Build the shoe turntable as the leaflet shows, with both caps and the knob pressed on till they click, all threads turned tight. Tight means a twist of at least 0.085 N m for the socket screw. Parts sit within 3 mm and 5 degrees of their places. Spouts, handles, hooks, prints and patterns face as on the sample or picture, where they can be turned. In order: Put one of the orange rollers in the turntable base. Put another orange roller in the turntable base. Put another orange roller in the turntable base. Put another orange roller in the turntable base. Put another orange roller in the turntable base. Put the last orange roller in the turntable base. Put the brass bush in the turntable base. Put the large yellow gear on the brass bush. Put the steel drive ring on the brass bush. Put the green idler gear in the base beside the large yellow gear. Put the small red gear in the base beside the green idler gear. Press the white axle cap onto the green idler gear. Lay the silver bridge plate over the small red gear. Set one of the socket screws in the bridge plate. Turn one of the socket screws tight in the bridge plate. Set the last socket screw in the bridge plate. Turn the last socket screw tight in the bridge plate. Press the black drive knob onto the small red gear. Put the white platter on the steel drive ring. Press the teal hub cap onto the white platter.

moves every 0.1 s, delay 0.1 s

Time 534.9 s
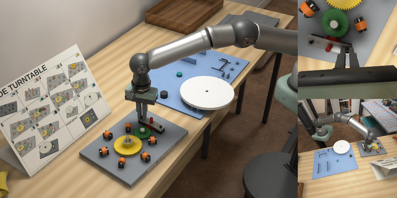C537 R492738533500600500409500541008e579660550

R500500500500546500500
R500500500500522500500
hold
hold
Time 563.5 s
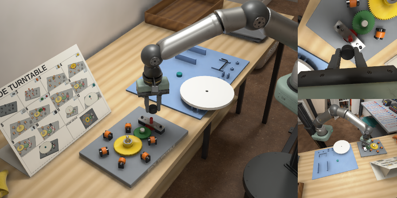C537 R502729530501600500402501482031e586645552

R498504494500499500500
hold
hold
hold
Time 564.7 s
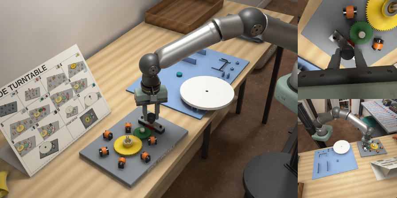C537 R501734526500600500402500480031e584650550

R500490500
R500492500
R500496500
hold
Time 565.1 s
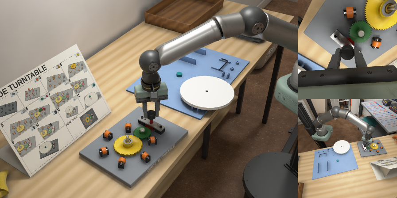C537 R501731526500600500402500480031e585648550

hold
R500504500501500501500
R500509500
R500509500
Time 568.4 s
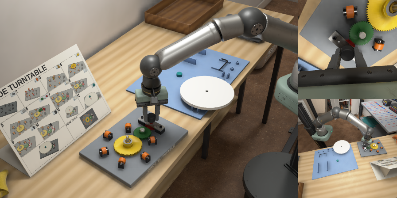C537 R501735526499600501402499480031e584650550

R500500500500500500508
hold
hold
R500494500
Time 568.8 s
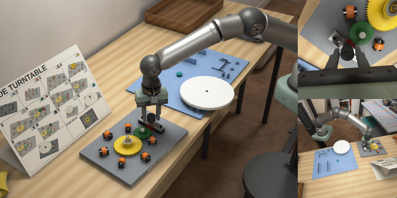C537 R501735526499600501402499480039e584650550

R500482500
R508474503503496502500
R521474507509487505500
R531479509514480507500
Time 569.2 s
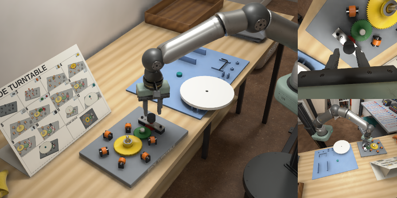C537 R503728527497600504403498475039e587645550

R535489511517477507500
R536496512519477506500
R535499511520478505500
R534500510520478503500
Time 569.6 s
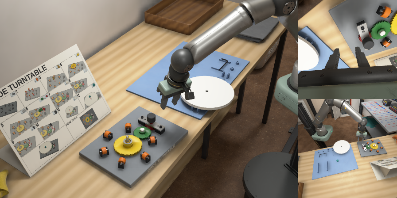C537 R519723532481595526418499443039e604629546

R532500510521479502500
R531499510522480501500
R531499510523480499500
R530499510524481498500
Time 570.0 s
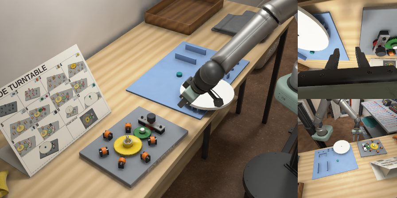C537 R533723537466582545440518422039e618621540

R530499509525483498500
R530500509525484497500
R530500509526485496500e514502485
R530501509526487495500e512505483
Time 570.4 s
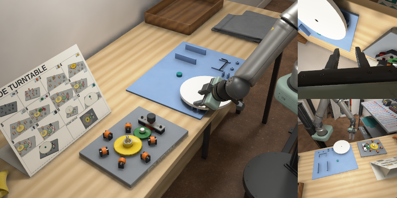C537 R546723541454563562462550422039e628620533

R530502508527488494500
R531504508527489493500
R532506508527491493500
R532510508528492492500
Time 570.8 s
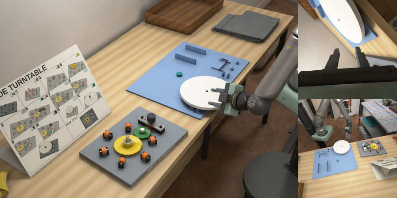C537 R559724545446539574481580444039e634623525

R532514507528494492500
R529520507528496492500
R525526506527497492500
R518528504522498493500
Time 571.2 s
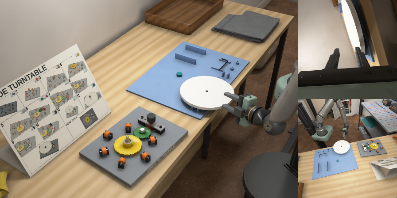C537 R572731549441512580495598482039e637636510

R509525502513500496500
R503517501506501498500
R501508500502500499500
hold
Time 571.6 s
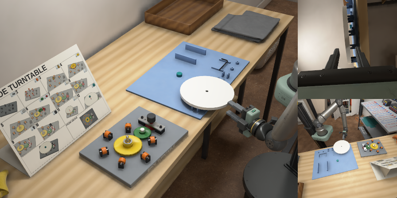C537 R576740550441500581500600500039e636653499

R500500500
hold
R500500501500500500489
hold
hold
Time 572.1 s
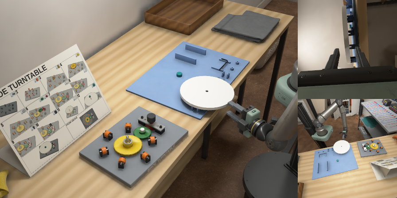C537 R576740550441500580500600500033e636653499

hold
R498500502
R494500507
R491500512
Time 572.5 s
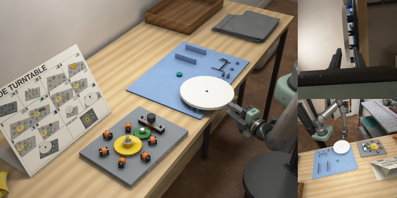C537 R576740550441500580500600500028e635653499

R490499514
R491500513
R492500510
R495500507
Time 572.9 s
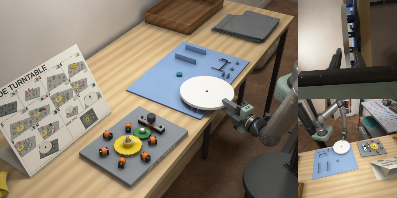C537 R571740556441500580500600500028e632654500

hold
R500500501
R500500500
hold
R500500500500500500472
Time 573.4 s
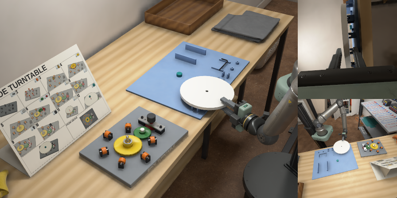C537 R570740557441500580500600500028e631654500

hold
hold
hold
R500498500
R500494500
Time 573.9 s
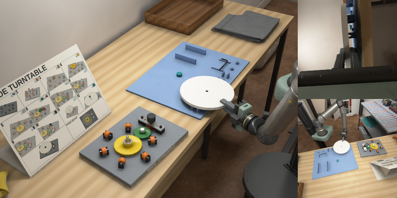C537 R570740557441500580500600500012e631654500

R499487498
R496479496501499501500
R487473490502497502500
R476471480502495502500
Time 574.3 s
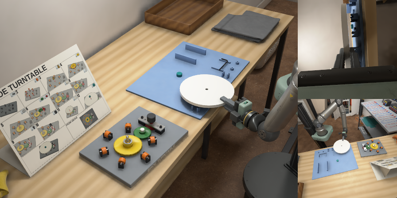C537 R570735556440502580501600498012e633648503

R468476472502493502500
R463482467502492501500
R460487465502492501500
R459492464502492502500
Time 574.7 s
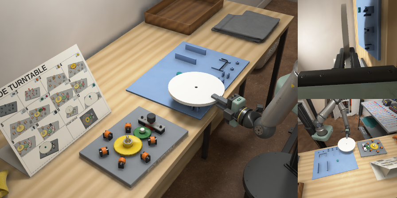C537 R557725545432501574501600499012e634642507

R459495464501491502500
R459497464501491501500
R459498464501491501500
R458499463502491502500
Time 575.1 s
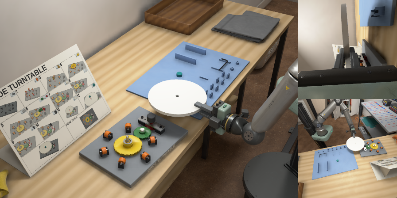C537 R539723529423501564501600499012e630646506

R458499463501490502500
R459499463501491501500
R459500463501492501500
R459501463501492502500e481523498
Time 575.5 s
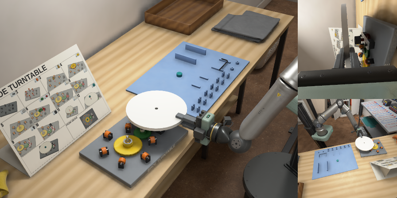C537 R521723512415501553501600499012e624653504

R461502465501492502500
R463505467501493502500
R470510473501495502500
R481514483501497501500
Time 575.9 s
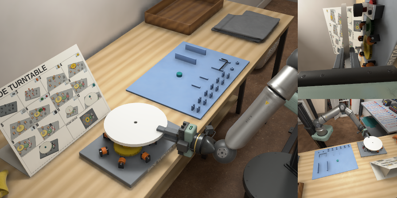C537 R504724496410501543501600500012e616663503

R491512492
R498506496500499502500
R500500499
R500498500501500502500
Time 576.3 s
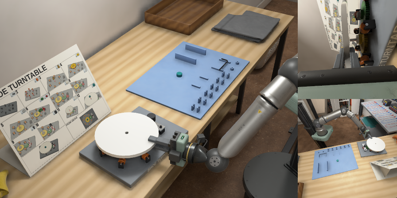C537 R499729491409501540501600499012e613670503

hold
R500499500501500503500
R501499501
hold
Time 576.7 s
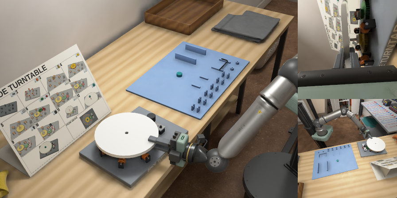C537 R499729491409500540500600500012e613670503

hold
hold
R500503499
R501507498
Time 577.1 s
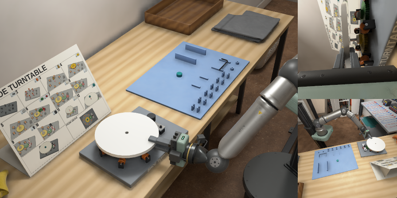C537 R499729491408500540500600500012e613670503

R501511499
R500511500
R500510500
R500506500
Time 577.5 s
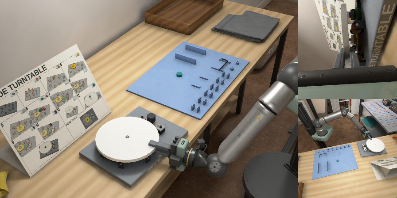C537 R499735491409500540500600500012e612674502

hold
hold
hold
hold
R500499500500500500512
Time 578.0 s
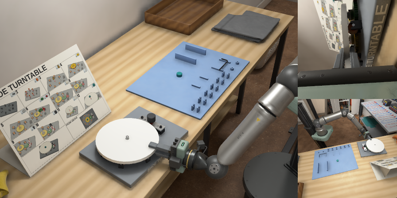C537 R499736491409500540500600500012e612676502

hold
hold
hold
R502501499
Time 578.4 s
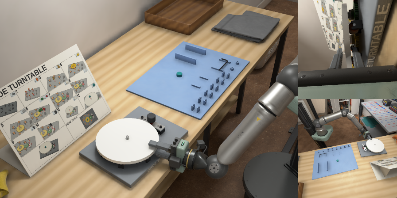C537 R499736491409500541500600500024e612675502

R512501495
R522501490
R525500488
R521499491500500499500
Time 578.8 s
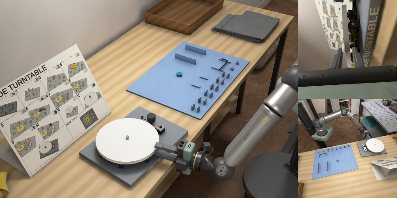C537 R506736488408500540500600500024e615674500

R512496497497500494500
R505493505493500488500
R502494514489500482500
R504497520486500477500
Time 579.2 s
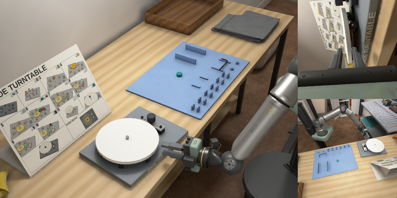C537 R511734488409514540513599493024e618665501

R505500524485500475500
R507502526485501474500
R508504526484501473500
R509504527484501473500
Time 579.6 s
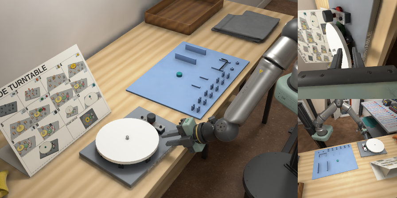C537 R513734499423555533548583473024e613643517

R509505529485502474500
R509505530485503474500
R511505534485503473500
R512504538486504473500
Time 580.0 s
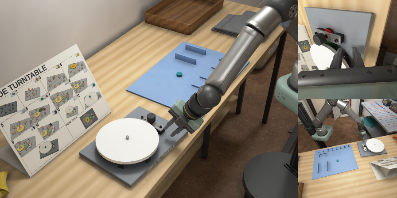C537 R517736512453586518574550455024e604631541

R513503543487505473500
R514503548488506475500e480505561
R513502552491506480500
R512502553494507485500
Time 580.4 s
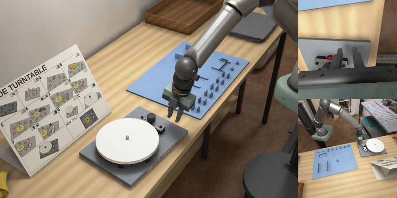C537 R522737531488599504582512443024e595630567

R511501554497507491500
R509501556499507497500
R508501555500507502500
R507500554500507506500
